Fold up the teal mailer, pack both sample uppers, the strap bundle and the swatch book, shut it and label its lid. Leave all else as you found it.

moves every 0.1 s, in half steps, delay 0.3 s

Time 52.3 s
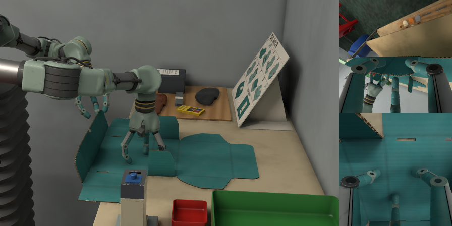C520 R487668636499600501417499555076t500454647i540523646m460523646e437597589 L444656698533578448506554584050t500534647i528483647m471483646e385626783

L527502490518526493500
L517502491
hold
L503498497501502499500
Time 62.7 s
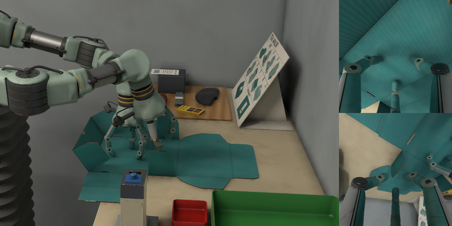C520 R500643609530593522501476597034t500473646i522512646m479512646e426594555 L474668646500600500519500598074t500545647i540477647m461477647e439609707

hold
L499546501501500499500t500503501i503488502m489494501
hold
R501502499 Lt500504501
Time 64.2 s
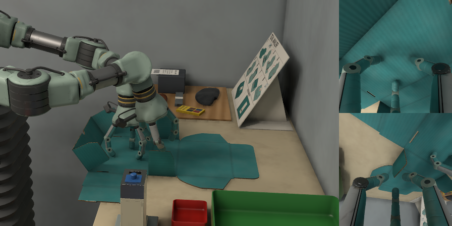C520 R501644609531593522501477597035t500474647i522513647m477513647e426594555 L474668646500600499519501598075t500546646i540477646m461477646e439609707

R518550510t500505498i493496497m508496497 Li505487502
R520552511t500503500i497498500m503498500 Lm487493501
R518546510t500504499i494497498m506497498
R514536508t500513495i484491492m516491492
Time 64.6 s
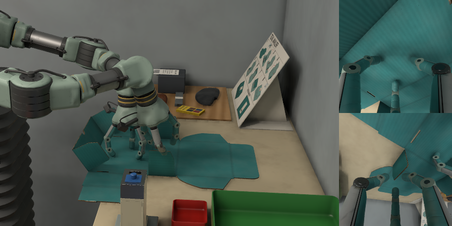C520 R502648609531593522501477597033t500476647i521512647m478512647e426597557 L474668646500600499519501598075t500546646i540477646m461477646e439609707

R509522506t500502500i497499499m503498499
Rt500509496i489494494m511493494
Rt500494504i509505505m492505505
Rt500498503i504502504m496502504 L499546501t500506501
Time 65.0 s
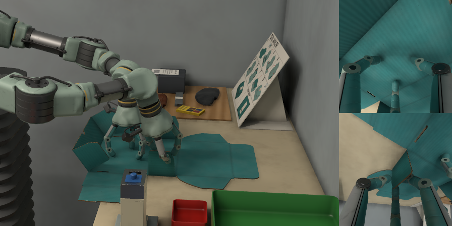C520 R505656611531593522501477597014t500483645i512507644m487507644e428601561 L474668646500600499519501598075t500546646i540477646m461477646e439609707

R501502499t500494503i504502505m492504505
Ri499499502 Li505486503m486493501
Ri497498500
Rt500499500i495497500m499501500
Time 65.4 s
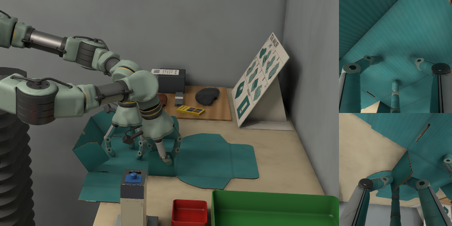C520 R505657612531593522501477597013t500484646i512507645m488507645e428602561 L474668646500600499519501598075t500546646i540477646m461477646e439609707

hold
Ri496497500 Li506486502m488493501
Ri495497500
Rt500506498i493496496m507496497 Lm490494501
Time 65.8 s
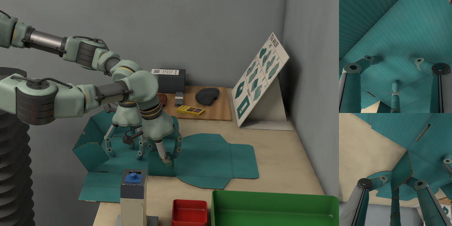C520 R505657612531593522501477597016t500481647i510506647m484509647e428602561 L474668646500600499519501598076t500546646i539477646m459477646e439609707

Rt500517492i481489485m521488487
Rt500505500i499499500m504498500 Li506485502
Rt500496502i502501503m500500503 Lm491494501
hold
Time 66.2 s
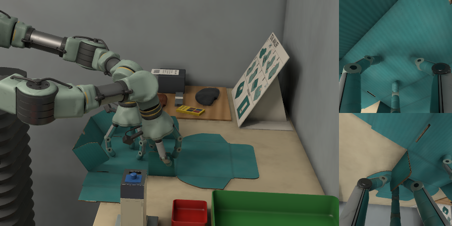C520 R505657612531593522501477597011t500482646i505503646m485508646e428602561 L474668646500600499519501598077t500546646i539477647m458476646e439609707

Rm503498500 Li507485502m492495502
Rt500499500m505497500
Rm505497500
Rm506497500 Lt500506501m492495501
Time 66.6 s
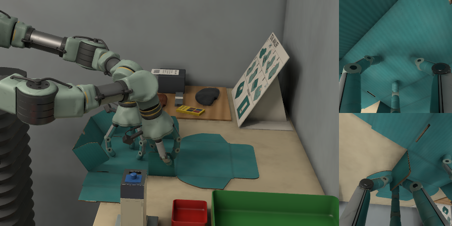C520 R505657612531593522501477597006t500483647i504502647m489506647e428602561 L474668646500600499519501598077t500546646i539477647m458476646e439609707

Rt500509496i489495493m512494493 Lm493495501
Rt500520490i476487481m524486481 Lm493496501
Rt500501500i497500499m504498498 Li507484501
Rt500509495i483493489m517492489
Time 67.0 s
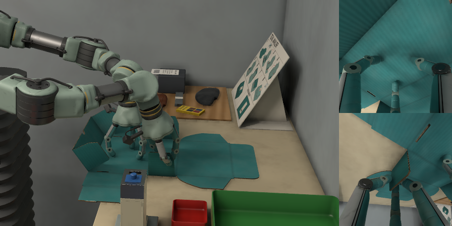C520 R505657612531593521501477597005t500482647i505501647m492504648e428602561 L474668646500600499519501598077t500546646i540477647m459476647e439609707

Rt500519489i472486477m529485477 Lm494496501
R501500499t500526483i465482466m536481466
R496496501499500499500 Lm494497501
R490490504496498496500
R482484507493498493500
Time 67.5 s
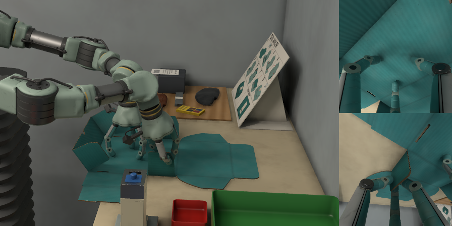C520 R505657612531593522502477597000t500486645i504500646m494501647e428602561 L474668646500600499519501598077t500546646i540477646m459476647e439609707

R473478510491496492500 Li506484502m494497502
R466478509496496490500e486484469 Lt500505502m495498502
R460478509500496489500 Li505484502
R456482504504496487500 Lt500504501
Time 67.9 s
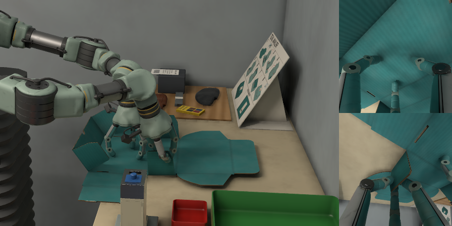C520 R504656612533592520500479598000t500487645i504500646m495500646e427601560 L474668646500600499520501598077t500547646i541477646m459476646e439609707

R453486504507498487500
R452490506508498489500
R452496509506502491500 Lm495499501
R452500512503506497500 Lt500503501
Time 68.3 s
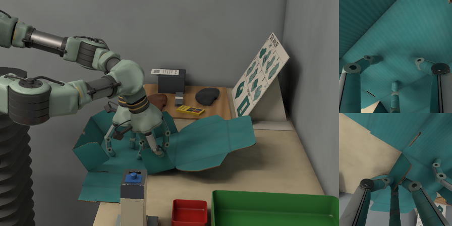C520 R499652613540590519497480598000t500487644i504500646m495500646e424600554 L474668646500600499519501598077t500546647i541477647m459476647e439609707

R452506514501512504500
R455512517501518510500t500523485 Li504484501
R456516521504526516500 Lm496499501
R461522523506532520500
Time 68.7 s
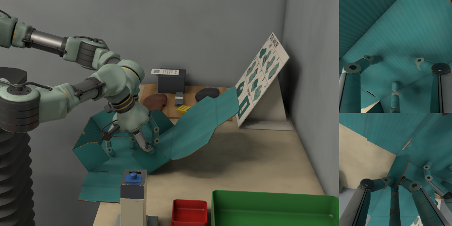C520 R492651614546586522496478597000t500488644i504500646m495501646e420601548 L474668646500600499520501598077t500547647i541477647m459476647e439609707

R463526523509536523500 Lt500502500m496500501
R468530521513538521500t500522486
R472532520517538520500
R477534520520538517500t500521487 Lm497500501
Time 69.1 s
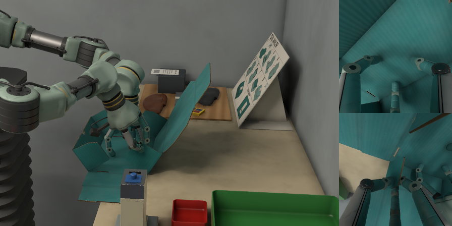C520 R485652617545588517510476597000t500489643i504500647m495501646e420602548 L474668646500600499520501598077t500546647i541477646m459476647e439609707

R480536517520534514500
R487536513516526510500 Lm497501501
R492536509510516507500 Li503484502
R497532503506508506500 Lt500501501
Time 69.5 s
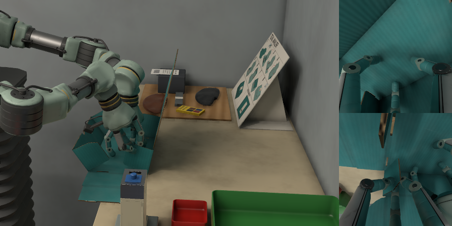C520 R480655620540590516532470590000t500490642i504501647m495502647e421605551 L474668646500600499520501598077t500547646i541477646m459476646e439609707

R500530500503504506500 Lm498501501
hold
Lm498502501
hold
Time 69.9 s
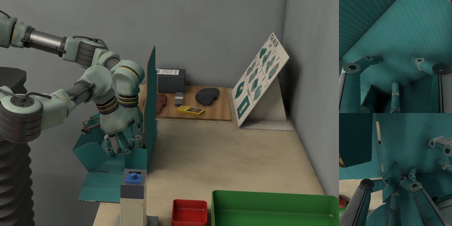C520 R479658622540590517543465583000t500491642i504502647m495502647e421609551 L474668646500600499520501598077t500547646i540477646m459476646e439609707

Lt500501501m499502501
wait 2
L496534504i503485502
L497518506t500503502i505484502m498502502
L497492508t500503501m498502501
L496466513t500504501
L492438523499496496500t500502500i505488500
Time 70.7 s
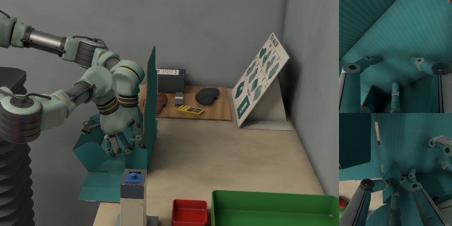C520 R479658622539590517544465583000t500492641i504503647m495503647e421609551 L474668646500600499520501598077t500546647i540476646m459476646e439609707

R496526499 L489414534497496492500t500500499i501505499m501499499
L480404557493494487500t500499499i497511499
L473404578489490483500i497513499
L469414593484486479500i498509499
